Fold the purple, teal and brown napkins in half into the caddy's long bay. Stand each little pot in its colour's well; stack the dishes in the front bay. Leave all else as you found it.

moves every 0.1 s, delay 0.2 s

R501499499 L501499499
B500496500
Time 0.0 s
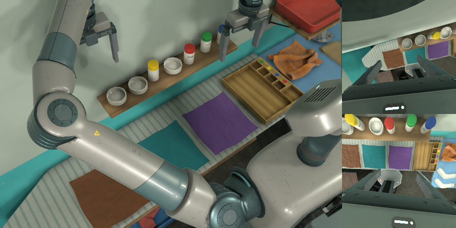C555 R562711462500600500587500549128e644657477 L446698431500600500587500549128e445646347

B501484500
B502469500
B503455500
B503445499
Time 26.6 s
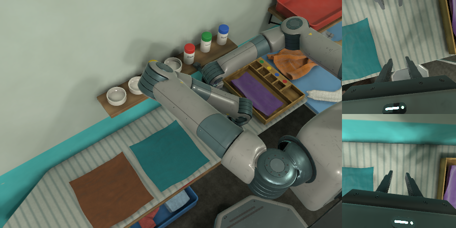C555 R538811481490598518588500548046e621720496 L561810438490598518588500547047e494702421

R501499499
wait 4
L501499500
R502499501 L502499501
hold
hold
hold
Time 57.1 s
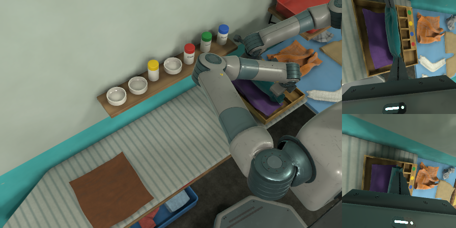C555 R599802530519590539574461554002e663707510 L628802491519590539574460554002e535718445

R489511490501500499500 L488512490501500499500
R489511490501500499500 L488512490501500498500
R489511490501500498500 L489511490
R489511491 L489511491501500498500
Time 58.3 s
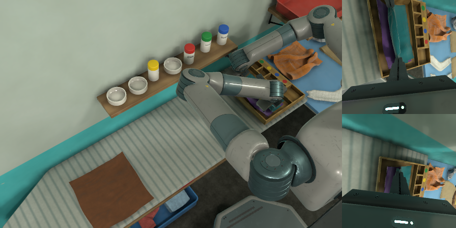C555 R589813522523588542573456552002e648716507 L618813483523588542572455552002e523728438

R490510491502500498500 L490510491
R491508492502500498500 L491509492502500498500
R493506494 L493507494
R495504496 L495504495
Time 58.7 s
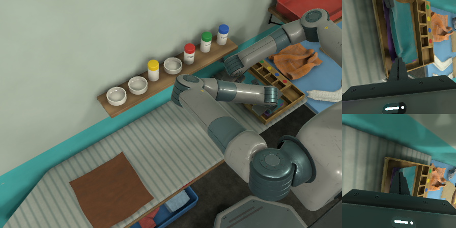C555 R586817519525587543571453552002e642718505 L614817480525586544572453552002e519732434

L498502497
hold
hold
R500499498 L500499499
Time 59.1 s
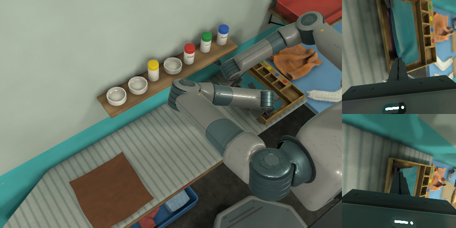C555 R584819518526586544571452552002e639720504 L612819479526586544571452551002e516735432

hold
hold
R500499499
hold
R500499500 L500499500
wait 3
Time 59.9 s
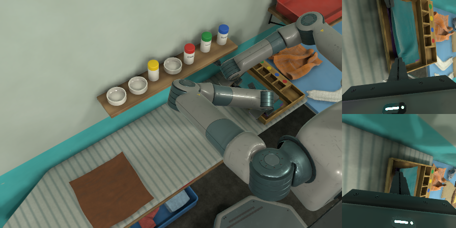C555 R584819518526586544571452552002e639720504 L612819479526586544571452551002e516735432

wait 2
R501499500500500500512 L501499499500500500512
R502498500500500500517 L501499499500499500517
L502498500
R503497500501500499500 L502498500
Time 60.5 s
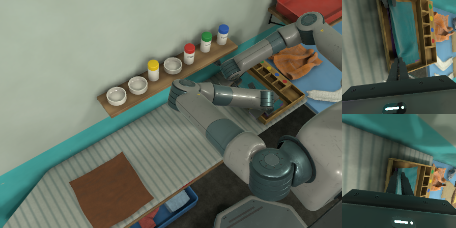C555 R584819518526586544571452552019e639720504 L612819479526586544571452551018e516735432

L503498500
R502498500
hold
hold
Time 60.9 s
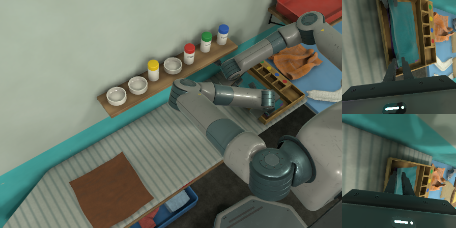C555 R584819518526585545570451552019e639720504 L613819479526586544571452552019e517735432

R500497499 L500497498
R500495498 L500495497
R499490495500500501500 L499490495
R498486493 L498486493e495489501
R497481490499500501500 L496481490500500501500e494484502
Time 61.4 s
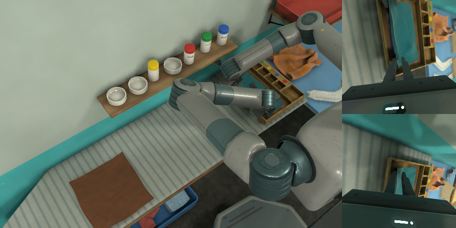C555 R584818518527585545570451551019e639720504 L613818479526586544571452552019e517734433

R495479487499500502503 L494479487499500502503
R492478483498500503500 L492479483498500503503
R489480478497500504504e496489500 L489480478497500504505
R485483473495501506500 L483483472495501506500
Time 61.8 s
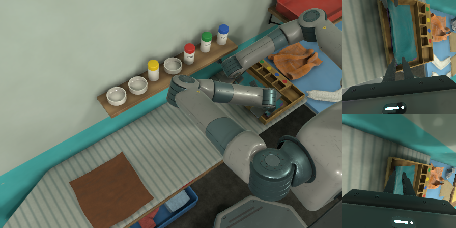C555 R583812515524586544571453552022e640716505 L611812476525586544571453552022e515729433

R482486469494502508504 L478486467494502508504
R478488468492504510500 L473489464493504510500
R476491468492504511503 L470492463492504512503
R474495471492505511500 L467495465492504512500
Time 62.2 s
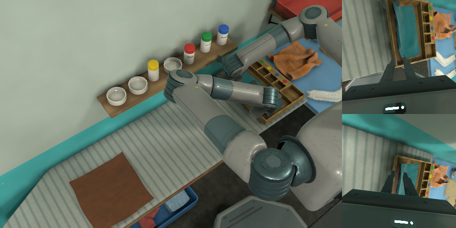C555 R578808507519590539575460553030e640714505 L606807468520590540575460553029e513724433

R473498473493504510500e493506497 L466497468493504511503e488476496
R471499476494504509500 L464500470493504510500e487478494
R471500477495504509505 L464500472494504509503e485480492
R471501478495504509500 L463501473494504509500e483483490
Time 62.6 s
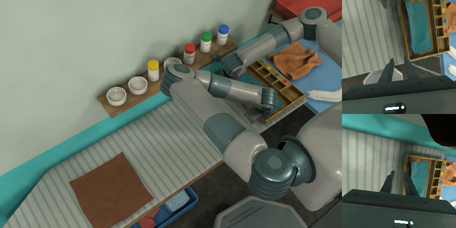C555 R570806498510594531581474552033e639715504 L596806457510594532581474552035e510716433

R471502478495505509503 L463501474495505508500e483484488
R470502480495505509500 L462502474495505508500
R471503481496505508500 L461504475495505508505
R471504483496505507500 L462505477495505507500
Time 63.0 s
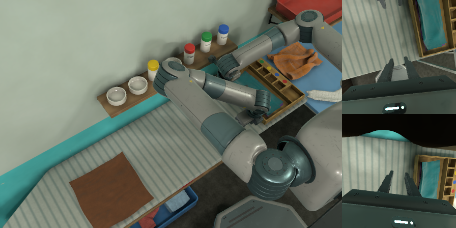C555 R560807492503597525586485549041e636717503 L584806449502597526586485549038e505710430

R472505484497504507504 L463505480496504507500
R475505487497504506500 L466505483497504506500
R478506489498503505500 L471506486497504505500
R482504492498503504500 L475505489498503504500e487493490
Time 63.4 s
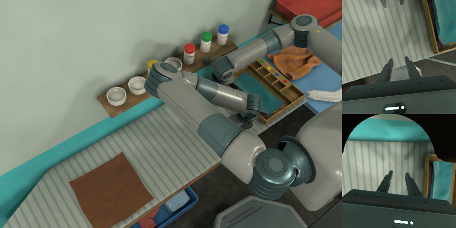C555 R551808487496598521589494545045e631721501 L571808442496598521589494545043e498707425

R486504494499503503500 L480504492498503503503
R490503495499502503500 L485503494
R493502497 L491502497499501502500
L496501498
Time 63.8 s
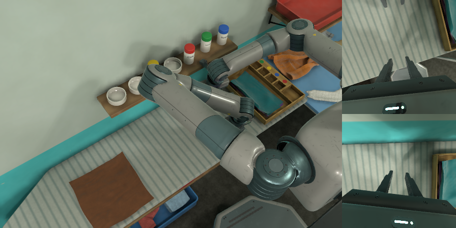C555 R545810484493598520591498542045e628724499 L563810439493598519591498542046e494705421

R499500499
hold
hold
hold
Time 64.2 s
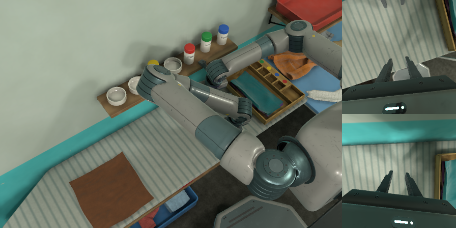C555 R543811484492598519591500541045e627725498 L561810438492598519591500541046e493704420

hold
R502499500
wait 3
L501500499
hold
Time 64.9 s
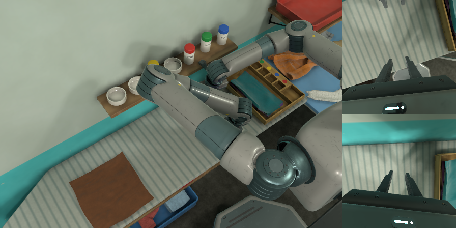C555 R544811484492598519591500541045e627725498 L561811438492598519591500541046e493704420

hold
B500504502
B500516507
B499532513
B497546518
L495499496501500499500 B497552521
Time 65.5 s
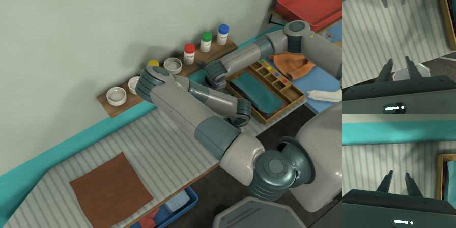C555 R540811482491598519591500542045e624725497 L558811436491598518590501543046e491704418

L498499497 B497550520
B498540516
B498524510
hold
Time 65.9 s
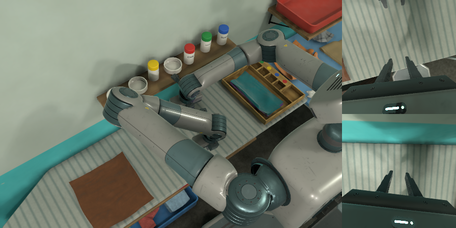C555 R514811463491598519588499548045e600725485 L534811419491598519588499548046e471704399

B500500501
hold
R499499498 B500502501
B500504502
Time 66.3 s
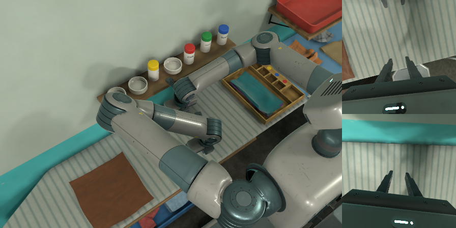C555 R511811461490598518588500548045e593725482 L532810417490598518587500549046e466704393

B500506502
L500499498 B500507502
B500507502
B500507502
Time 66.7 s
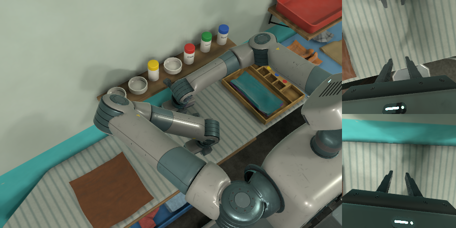C555 R508811459490598519587499549045e591725481 L530811415490598518587499549046e464704392

B499507503
B499509504
B499509504
B500510504
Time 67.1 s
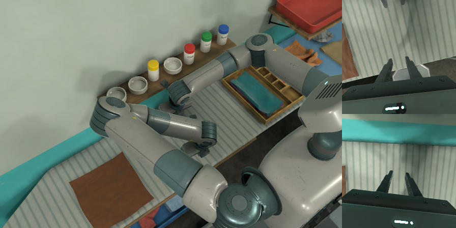C555 R505811457490598518587500550045e588725479 L527811413490598518587500550046e461704389

B500510504
B500511504
B499511504
B499511505
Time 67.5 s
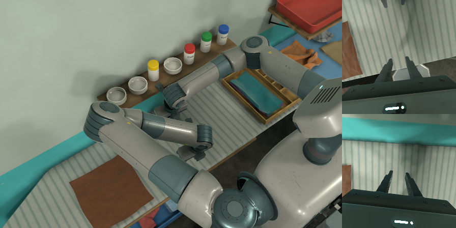C555 R500811453490598518586500551045e583725476 L523811410490598518586500551046e457704385

B499511505
B500511505
B500511504
B500511504
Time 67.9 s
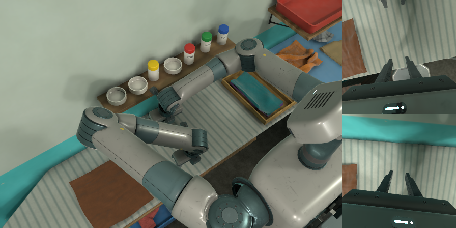C555 R495811448489598518586500552045e577725473 L518811405490598518585500552046e453704380

B499511504
B499511505
B499510505
B500510504
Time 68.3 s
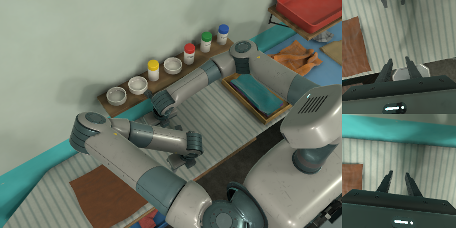C555 R490811444489598518585500553045e572725470 L514811402489598518585500553046e449704375

B500509503
B500509503
B500508503
B500507503
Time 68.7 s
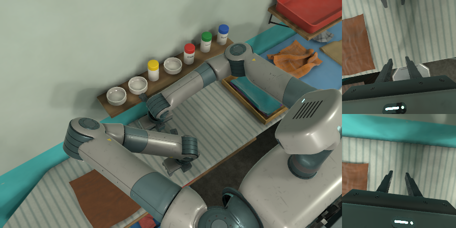C555 R486811441489598518584500554045e567725467 L510811398489598518584500554046e445704371

B499506503
B499506503
B500505502
B500504501
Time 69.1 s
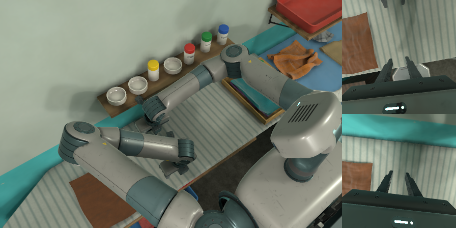C555 R483811438489598518584500555045e564725465 L507811396489598517584500555046e443704368

B500503501
hold
hold
hold
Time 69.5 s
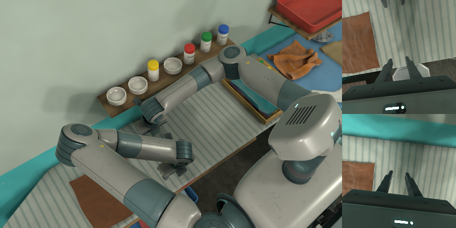C555 R481811436489598518584500555045e562725464 L505811394489598517583500555046e441704366

hold
hold
hold
hold
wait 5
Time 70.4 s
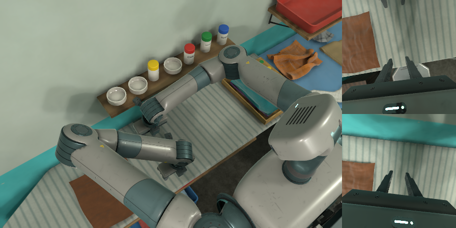C555 R481811436489598518584500555045e562725464 L506811394489598517583500555046e441704366

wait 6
R504499501
R507498503
R514497507
R521496510500499500500
R530495514
R538494518
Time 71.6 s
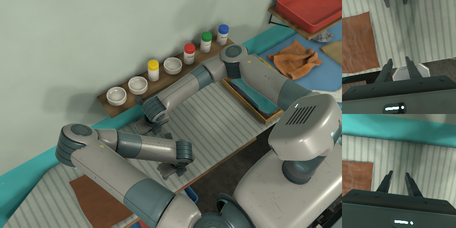C555 R483810438489598518584500555045e563725465 L505811394489598517583500555046e441704366

R545493521500499500500e542493524
R550492523499498500497e548491525
R553493523e551490524
R555493523499498499500e553491522
